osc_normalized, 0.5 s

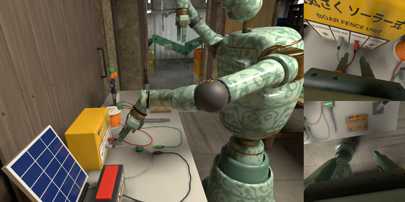R 309 -273 433, 0 0 -100, 0 -100 0, 110. L 660 112 64, 60 -5 -80, -8 -100 1, 34. Base. Camera 571 813 499, -7 -93 -37, -100 9 -4

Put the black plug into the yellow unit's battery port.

[0.000, 0.000, 0.000, 0.000, 0.000, 0.000, -1.00, -0.569, 0.212, 0.010, 0.002, 0.031, 0.000, 0.39, 0.000, 0.000, 0.000]
